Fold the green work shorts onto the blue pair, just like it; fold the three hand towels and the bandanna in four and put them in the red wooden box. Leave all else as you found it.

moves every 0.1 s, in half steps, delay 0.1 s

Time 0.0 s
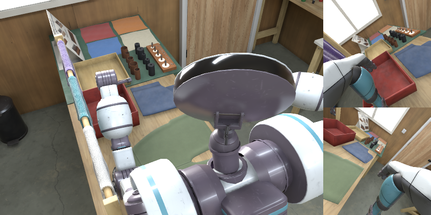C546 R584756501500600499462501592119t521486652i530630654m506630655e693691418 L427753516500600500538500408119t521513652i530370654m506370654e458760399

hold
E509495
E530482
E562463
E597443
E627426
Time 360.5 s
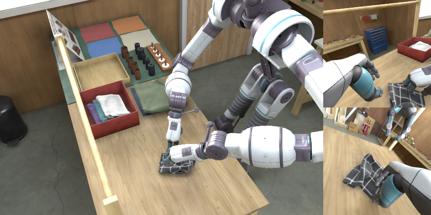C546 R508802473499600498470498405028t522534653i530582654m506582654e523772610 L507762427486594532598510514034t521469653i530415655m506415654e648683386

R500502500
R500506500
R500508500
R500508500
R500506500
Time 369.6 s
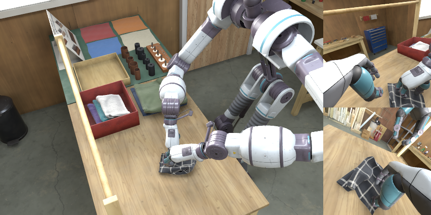C546 R506804465500600498490498400042t521527653i529589654m506589655e517768603 L507762427486594532598510514034t521469653i530415655m506415654e648683386

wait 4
Rt500503500i500498500m500498500
Rt500505500i500496500m500495500
Ri500496500m500495500
Rt500505500i500495500m500495500
Rt500505500i500495500m500495500
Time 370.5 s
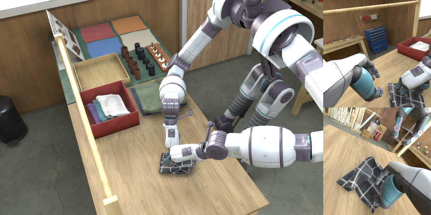C546 R506804465500600498490498400035t521531653i529586654m506584654e517768603 L507762427486594532598510514034t521469653i530415655m506415654e647683386

Ri500495500m500495500
Rt500505500i500495500m500495500
R500506500t500505500i500495500m500495500
Rt500505500i500495500m500495500
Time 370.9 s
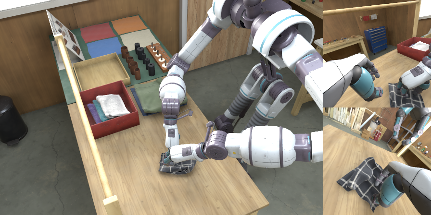C546 R506804464500600498490498400024t521535653i529581655m506578655e517768603 L507762427486594532598510514034t521469653i530415655m506415654e648683386

Rt500505500i501495500m500495500
R501508503t500505500i501494500m500495500
Rt500505500i500494500m500495500
Rt500505500i500494500m500495500
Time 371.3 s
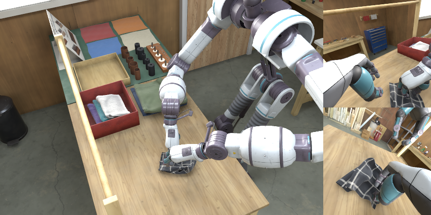C546 R506804464500600498490498400012t521541654i530576655m506572655e517768603 L507762427486594532598510514034t521469653i530415655m506415654e648683386

Rt500505500i500493500m500495500
R498508504t500506500i500498500m500495500
Rt500506499m500494499
Rt500506499m500494499
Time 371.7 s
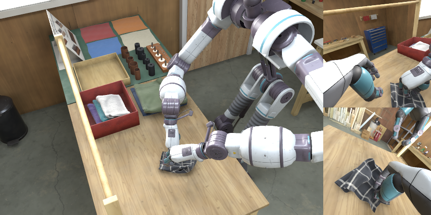C546 R506804464500600498490498400000t521548654i530571655m506565655e517768603 L507762427486594532598510514034t521469653i530415655m506415654e648683386

R499506502t500505500m500496500
Rt500505500
R499508502t500504499i500496499m500498499
Rt501514495i500489497m500494497
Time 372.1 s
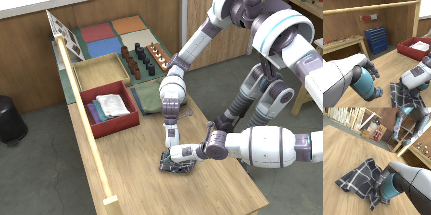C546 R506804464500600498490498400000t522549654i530572655m506563656e517768603 L507762427486594532598510514034t521469653i530415655m506415654e648683386

Rt502523491i499483494m501491495
R499506502t502528488i499481492m501489494
Rm501490495
R499508502
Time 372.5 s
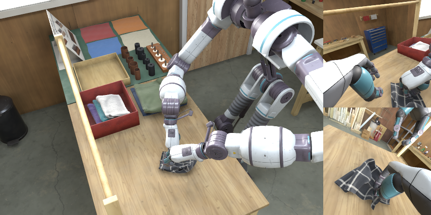C546 R506804464500600498490498400000t522552653i530570655m505561654e517768603 L507762427486594532598510514034t521469653i530415655m506415654e648683386

Ri499482493
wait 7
R499506502
hold
hold
R502508501
hold
hold
hold
hold
R499506502
hold
hold
R501492503
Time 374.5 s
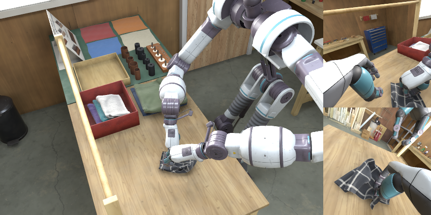C546 R506804464500600498490498400000t522552654i531570655m505561654e517768603 L507762427486594532598510514034t521469653i530415655m506415654e648683386

R501474503500502500500
R499450502497504501500
R499434502495504502500
R500428504492504503500
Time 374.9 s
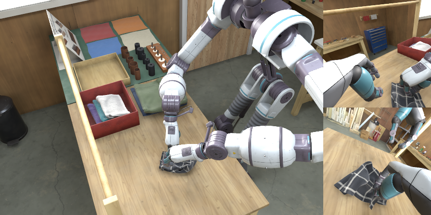C546 R506796465499600497488497401000t522552653i531569655m505561654e516767603 L507762427486594532598510514034t521469653i530415655m506415654e648683386

R500430504490504502500
R498430504488504501500
R496428503488504501500
R496430503490504502500
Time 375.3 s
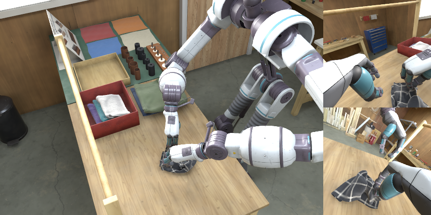C546 R505783465498599490486490402000t523552654i531569655m505561654e515766604 L507762427486594532598510514034t521469653i530415655m506415654e648683386

R495430504489506503500
R494430504487506503500
R494430504488504501500
R493428505488504501500
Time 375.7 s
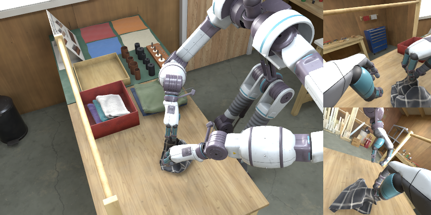C546 R504768466496598482482481403000t523552654i531569655m505560654e513765605 L507762427486594532598510514034t521469653i530415655m506415654e648683386

R493430505490504502500
R492430507489506503500
R492430507489506503500
R489432508490506502500
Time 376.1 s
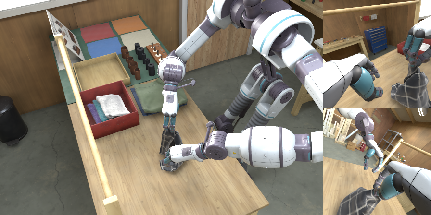C546 R502754466494597475479474406000t523552654i531569655m505560654e511763605 L507762427486594532598510514034t521469653i530415655m506415654e648683386

R486432509490504502500
R483432511490504502500
R482432513491504504500
R481434515491506504500
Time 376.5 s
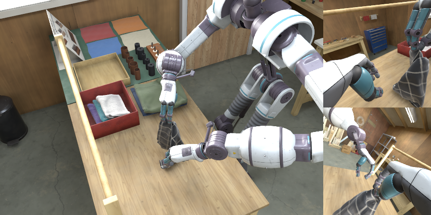C546 R499738468491594467477466409000t523552654i531569655m505560654e507760604 L507762427486594532598510514034t521469653i530415655m506415654e648683386

R481434515489506503500
R481432515490506502500
R483432516490504502500
R483434516492504503500
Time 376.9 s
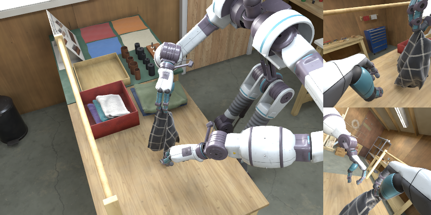C546 R495724471488591461474460412000t523551654i531569655m505560654e504757604 L507762427486594532598510514034t521469653i530415655m506415654e648683386

R483436516492506503500
R482432518492506503500
R484434519492506503500
R483434520494506504500
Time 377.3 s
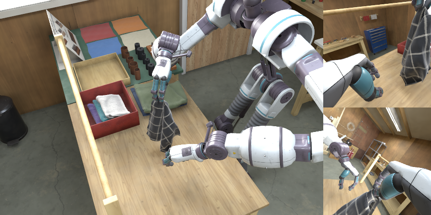C546 R491711475485589457471454416000t523551654i531569655m505560654e500753603 L507762427486594532598510514034t521469653i530415655m506415654e648683386

R483436520495506502500
R482434522495504502500
R484436523495504502500
R484440523494506504500
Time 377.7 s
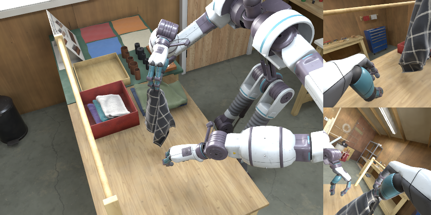C546 R487697479482587454469451419000t523551654i531569655m505560654e495747602 L507762427486594532598510514034t521469653i530415655m506415654e648683386

R485446520
R489460517497504501500
R492470512497502501500
R495486506
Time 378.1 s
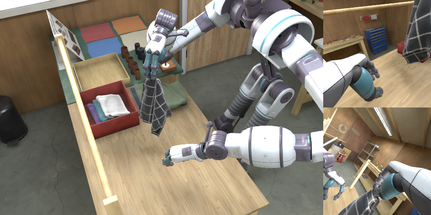C546 R485689482480585452467448421000t523551654i531569655m505560654e492743602 L507762427486594532598510514034t521469653i530415655m506415654e648683386

hold
R500500500
hold
hold
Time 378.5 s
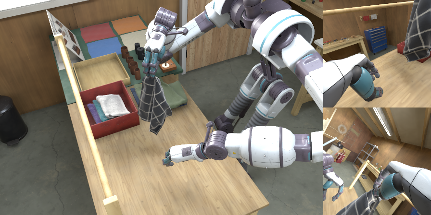C546 R485688482480585452468448421000t523551654i531569655m505560654e491742602 L507762427486594532598510514034t521469653i530415655m506415654e648683386

hold
hold
hold
hold
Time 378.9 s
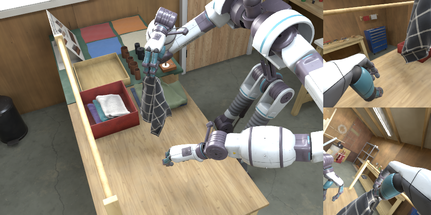C546 R485688482480585452468448421000t523551654i531569655m505560654e491742602 L507762427486594532598510514034t521469653i530415655m506415654e648683386

hold
hold
hold
hold
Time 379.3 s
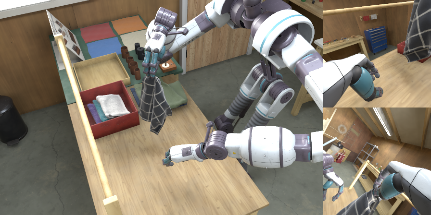C546 R485688482480585452468448421000t523551654i531569655m505560654e491742602 L507762427486594532598510514034t521469653i530415655m506415654e648683386

hold
hold
hold
hold
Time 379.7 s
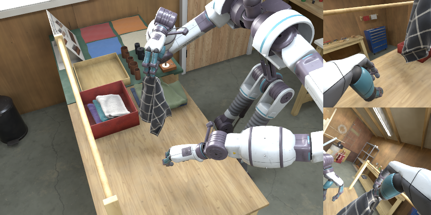C546 R485688482480585452468448421000t523551654i531569655m505560654e491742602 L507762427486594532598510514034t521469653i530415655m506415654e648683386

hold
hold
hold
hold
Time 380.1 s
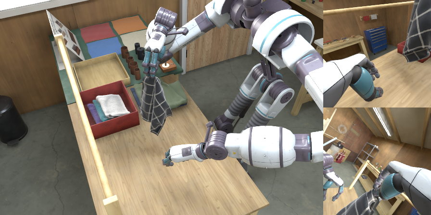C546 R485688482480585452468448421000t523551654i531569655m505560654e491742602 L507762427486594532598510514034t521469653i530415655m506415654e648683386

hold
hold
hold
hold
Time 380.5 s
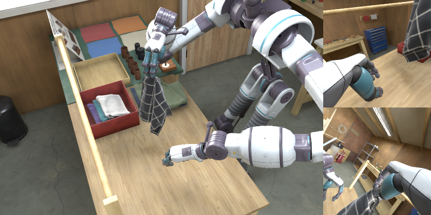C546 R485688482480585452468448421000t523551654i531569655m505560654e491742602 L507762427486594532598510514034t521469653i530415655m506415654e648683386

hold
hold
hold
hold
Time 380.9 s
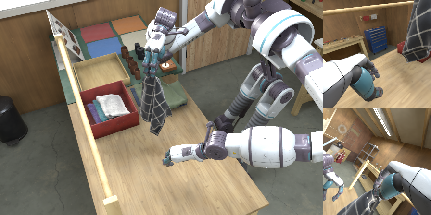C546 R485688482480585452468448421000t523551654i531569655m505560654e491742602 L507762427486594532598510514034t521469653i530415655m506415654e648683386

hold
R498500499 L499500506494504499500t500503500i500497500m500498500
R495500497 L497498514487510498500t500505500i500494500m500495500
R493500496 L495496522481516497500t500505500i500495500
R490500497 L493496526478520495500
R490500497 L493498530476522494500
